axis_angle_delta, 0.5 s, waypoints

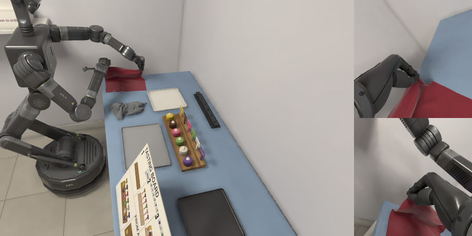R 363 138 944, 7 58 -81, 11 81 58, 0, tips 17 43 124, 24 49 125, 6 47 125, -10 43 56, -22 42 51. L 628 150 910, 10 10 -99, -66 -74 -14, 0, tips 14 -42 125, 24 -47 125, 6 -51 126, -11 -43 56, -22 -42 51. Base. Camera 427 -1374 1770, 24 72 -66, 96 -26 7

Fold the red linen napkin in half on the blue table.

right position: -0.2 -4.2 -1.0; rotation: -0.98 0.19 -0.05 2.1; gripper: 0.0; thumb: 0.3 3.3 -1.9; index: -0.7 -1.8 -0.9; middle: -0.2 -1.5 -1.0; ring: 0.0 0.0 0.0; little: 0.1 0.0 0.0
left position: -0.1 -4.1 -0.7; rotation: 0.78 -0.62 0.02 2.7; thumb: 0.6 -3.7 -2.0; index: -0.6 1.4 -0.7; middle: -0.2 1.9 -1.2; ring: 0.0 0.0 0.0; little: 0.1 0.1 0.1
base: 0.0 0.0 0.0
